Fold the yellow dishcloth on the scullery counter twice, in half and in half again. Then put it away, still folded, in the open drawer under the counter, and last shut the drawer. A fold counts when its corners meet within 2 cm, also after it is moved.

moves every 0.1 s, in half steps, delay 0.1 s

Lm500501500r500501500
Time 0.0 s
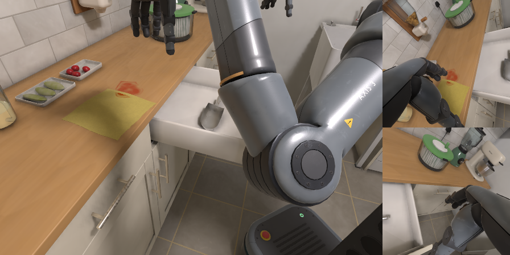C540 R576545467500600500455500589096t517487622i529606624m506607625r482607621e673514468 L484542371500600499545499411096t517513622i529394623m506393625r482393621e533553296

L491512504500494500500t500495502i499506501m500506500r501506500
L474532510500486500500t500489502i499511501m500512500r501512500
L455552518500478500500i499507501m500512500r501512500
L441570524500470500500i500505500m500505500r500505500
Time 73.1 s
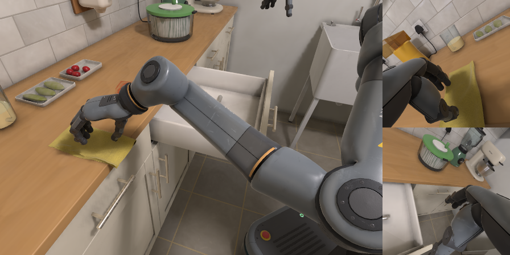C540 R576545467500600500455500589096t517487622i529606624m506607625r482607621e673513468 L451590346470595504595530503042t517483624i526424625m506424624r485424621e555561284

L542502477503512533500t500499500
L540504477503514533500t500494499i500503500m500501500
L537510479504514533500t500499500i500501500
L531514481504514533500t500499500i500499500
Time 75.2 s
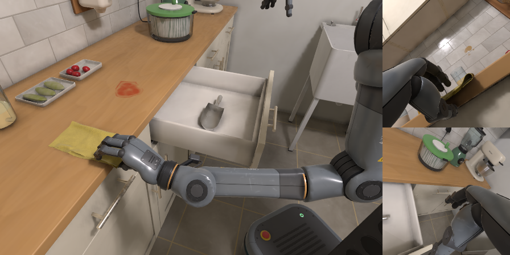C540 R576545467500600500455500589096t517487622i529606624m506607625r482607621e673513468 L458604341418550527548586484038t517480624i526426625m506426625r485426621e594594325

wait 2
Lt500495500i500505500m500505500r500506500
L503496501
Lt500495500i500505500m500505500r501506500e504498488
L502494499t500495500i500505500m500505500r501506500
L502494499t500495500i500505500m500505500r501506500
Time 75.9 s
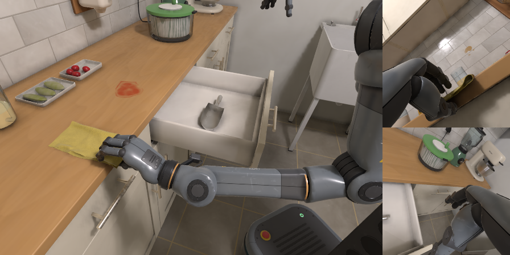C540 R576545467500600500455500589096t517487622i529606624m506607625r482607621e673513468 L458603341418550527548586484029t517476624i526431625m506431625r486432621e594594324

L502494499t500495500i500505500m500505500r501506500e503496490
L502496499t500495500i500505500m500505500r501506500e504496488
L502494499t500494500i500505500m500505500r501506500e502496488
L502494499t500494500i500505500m500505500r501506499e503496490
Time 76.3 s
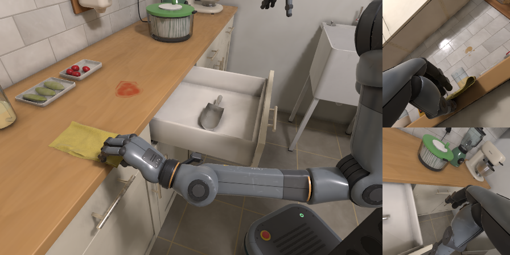C540 R576545467500600500455500589096t517487622i529606624m506607625r482607621e673513468 L459602340418550527548586484018t517472624i525438625m506438625r486440621e595593322

L504496499t500493500i500505500m500505500r501506499e503498492
L503496501t500493499i500505500m500505500r501506500e503498492
L503496501t500493499i499505500m500505500
Lt500493499i499506500m500505500r500505500
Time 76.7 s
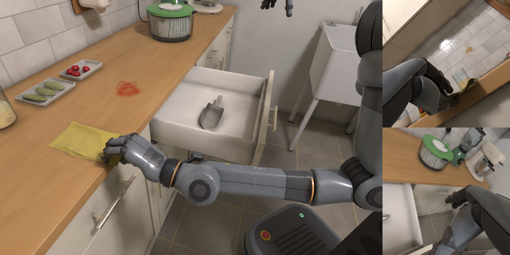C540 R576545467500600500455500589096t517487622i529606624m506607625r482607621e673513468 L459601340418550527547587484006t516466624i524443625m506444625r487447621e596592320

Li499506500m500506500r500505500
Lt500494500i499506499m500506500
Lt500494500i500505499m500505500
Lt501492499
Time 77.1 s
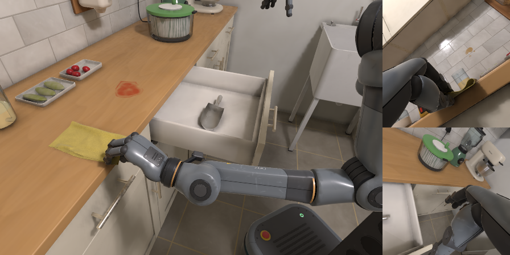C540 R576545467500600500455500589096t517487622i529606624m506607625r482607621e673513468 L460600340418550527547587484000t516463625i524448625m506450626r487453621e596592320

Lt501493498
Lt501488496i499507497m500505497
Lt502484495i499509497m500506497
L496498500501500497500t502483495i499509497
L492488501498500490500
L486474503493500481500
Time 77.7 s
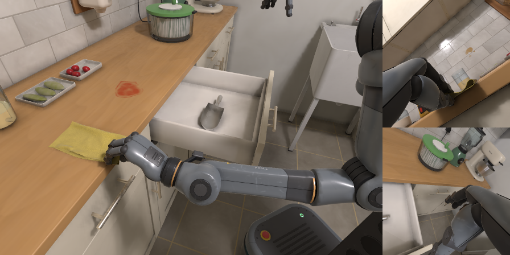C540 R576545467500600500455500589096t517487622i529606624m506607625r482607621e673513468 L460600340418551527548586484000t516463625i524450625m506451626r487453621e596592319

L480462508491502471500
L472456511489502468500t502486496i500506498m500504498
L467460513488500464500t502485496e421434389
L463462515488500464500t502484496i499506498e405422402
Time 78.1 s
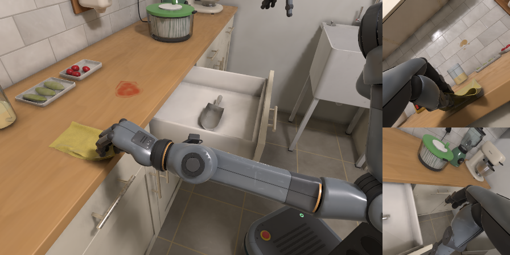C540 R576545467500600500455500589096t517487622i529606624m506607625r482607621e673513468 L456593341429567523563575479000t515464625i524451624m506452626r487453621e589585301

L458464519488500464500t503483495i499507497e389408417
L450470520487500462500t503482494i499508497m500505497e380396436
L444476522485500463500
L440482522486500465500
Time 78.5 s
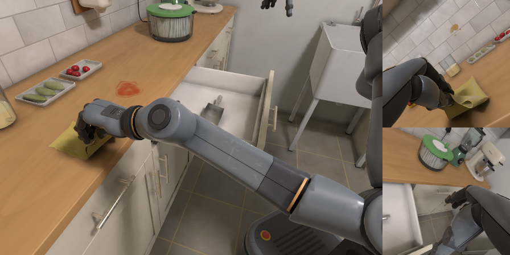C540 R576545467500600500455500589096t517487622i529606624m506607625r482607621e673513468 L447587344450585517581552474000t515463625i524449625m506451626r487453621e566565283

L441488524488500464500
L442494523488500464500
L444500522488500464500
L446508522488500466500
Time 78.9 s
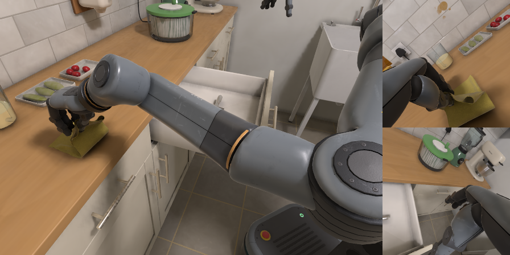C540 R576545467500600500455500589096t517487622i529606624m506607625r482607621e673513468 L433585349479598507593522470000t515463625i524450625m506451626r487453621e536540287

L452516519488500466500
L459524516488500466500
L468526511487500468500
L473524507488500470500
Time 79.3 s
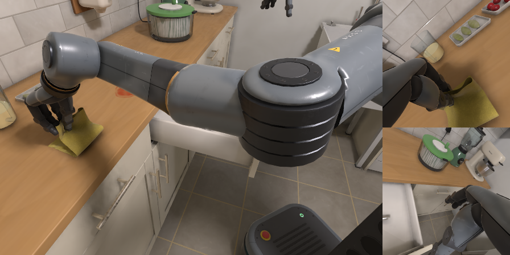C540 R576545467500600500455500589096t517487622i529606624m506607625r482607621e673513468 L425589353502600499595498469000t515463625i524450625m506451626r487453621e524532298

L480520504491500473500
L486518503494500479500
L493514505495500487500
hold
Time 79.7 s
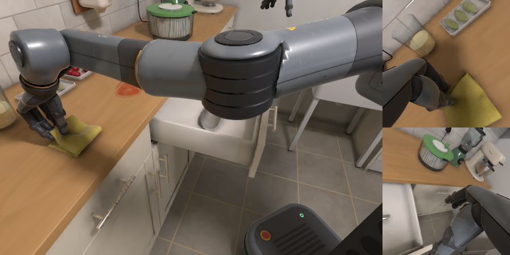C540 R576545467500600500455500589096t517487622i529606624m506607625r482607621e673513468 L421594353523597493592476470000t515463625i524450625m506451626r487453621e515532314

L500500500
hold
hold
L499500503501500504500t502487496i500505498m500502498r500496500
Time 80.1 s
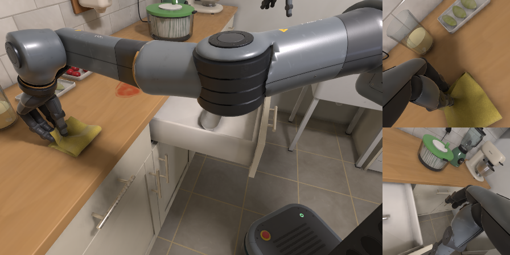C540 R576545467500600500455500589096t517487622i529606624m506607625r482607621e673513468 L421595354525597491592474470000t515463625i524450625m506451626r487453621e514533316

L499500503502500506500t502499498i501494500m500491499r499490500
L500500500504500509500t501510499i501485501m500484500r498478502
L499500498504500511500t501513499i502482500m500482500r499485500
L497502499505500513500t500513500i501485499r499493499
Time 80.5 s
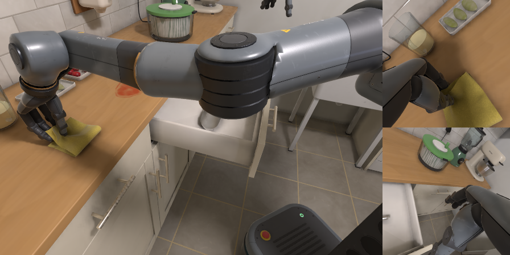C540 R576545468500600500455500589096t517487622i529606624m506607625r482607621e673513468 L421595354521598493593478469003t517464624i524445625m506443625r486442622e515533314

L494502500507500517500t500506499i501493499r500496499
L494504500506500521500t500502500
L494504500508500525500e518494465
L487504501510500524500
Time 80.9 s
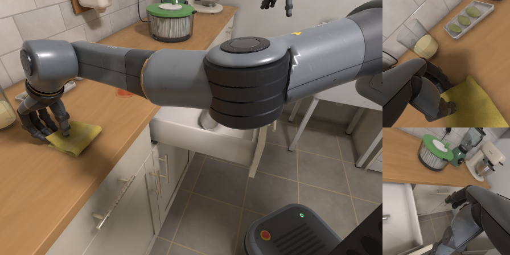C540 R576545467500600500455500589096t517487622i529606624m506607625r482607621e673513468 L419596354506600497595494469028t516476623i526431624m506431625r486432621e519532306

L481502501509500522500
L486488501507500519500
L498468501506500515500
L528464500501500502500
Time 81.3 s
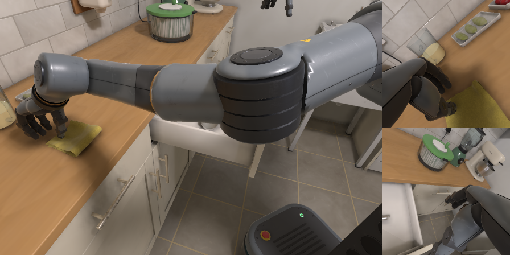C540 R576545467500600500455500589096t517487622i529606624m506607625r482607621e673513468 L415594354490599503594510469029t516476624i526431624m506431625r485431621e522533302

L560474500493500483500
L560496500492500480500
L539520500495500487500e505490491
L517526500
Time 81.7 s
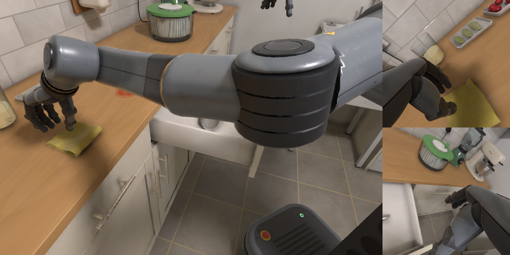C540 R576545467500600500455500589096t517487622i529606624m506607625r482607621e673513468 L425590354497600500595503469029t516476624i526431624m506431625r485431621e524529298

L506514500
hold
hold
hold
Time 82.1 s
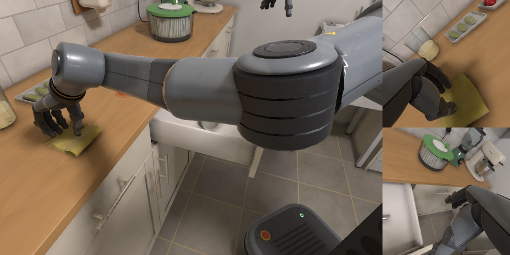C540 R576545467500600500455500589096t517487622i529606624m506607625r482607621e673513468 L427594354499600500595501469029t516476624i526431624m506431625r485431621e525529297

hold
L498504501
L498518501
L500530500
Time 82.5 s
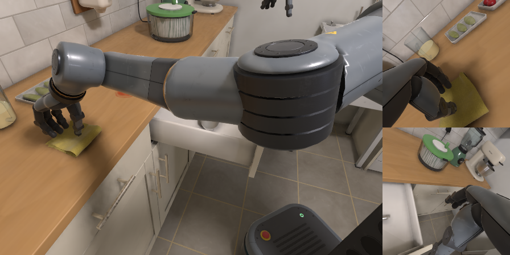C540 R576545467500600500455500589096t517487622i529606624m506607625r482607621e673513468 L427594354499600500595500469029t516476624i526431624m506431625r485431621e524529297

L502532499
L499528498
L500518500
L507518495t501499500
